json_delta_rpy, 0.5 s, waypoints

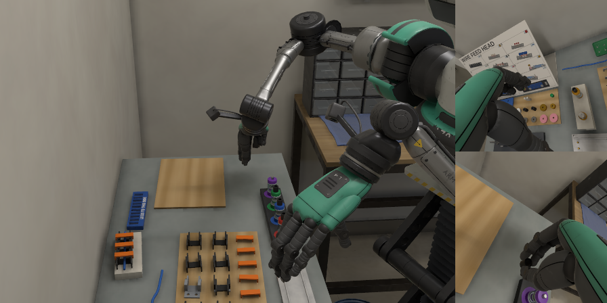R 342 -431 120, 3 -5 -100, -46 -89 3, 5, tips 14 37 125, 24 57 126, 6 56 125, -10 42 58, -22 41 53. L 564 191 321, 0 0 -100, -100 0 0, 96, tips 15 12 123, 21 -106 124, 4 -106 125, -13 -107 122, -28 -104 102. Base. Camera 958 721 827, -39 -79 -47, -90 44 0

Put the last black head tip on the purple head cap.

{"right": {"position": {"x": -58.7, "y": 47.5, "z": -20.7}, "rotation": {"roll": -0.1, "pitch": 0.6, "yaw": -4.3}, "grip": 0.01, "thumb": {"thumb_x": 1.0, "thumb_y": 7.7, "thumb_z": -2.1}, "index": {"index_x": -1.5, "index_y": -4.8, "index_z": -1.0}, "middle": {"middle_x": -0.3, "middle_y": -2.7, "middle_z": -1.2}, "ring": {"ring_x": 0.0, "ring_y": 0.1, "ring_z": -0.2}, "little": {"little_x": 0.2, "little_y": 0.0, "little_z": 0.0}}, "left": {"position": {"x": 0.1, "y": 0.1, "z": 0.0}, "rotation": {"roll": 0.1, "pitch": -0.1, "yaw": 0.0}}, "base": {"forward": -0.4, "left": 0.2, "turn_left": 0.0}}
